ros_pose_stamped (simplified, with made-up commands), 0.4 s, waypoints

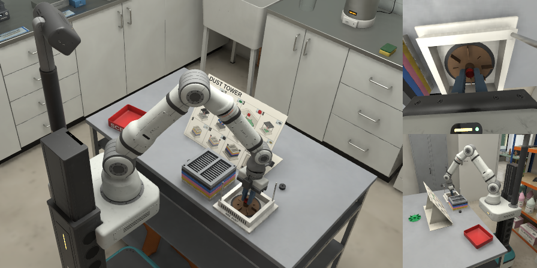R 385 -351 900, -18 -1 -98, 2 -100 1, 17. Base. Camera -685 -1038 2283, 57 50 -65, 70 -72 6
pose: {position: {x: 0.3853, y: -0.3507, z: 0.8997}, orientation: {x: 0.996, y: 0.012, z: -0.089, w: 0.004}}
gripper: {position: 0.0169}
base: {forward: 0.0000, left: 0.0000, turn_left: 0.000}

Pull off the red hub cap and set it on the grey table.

pose: {position: {x: 0.3839, y: -0.3508, z: 0.9057}, orientation: {x: 1.000, y: 0.012, z: -0.024, w: 0.001}}
gripper: {position: 0.0073}
base: {forward: 0.0002, left: 0.0000, turn_left: 0.000}
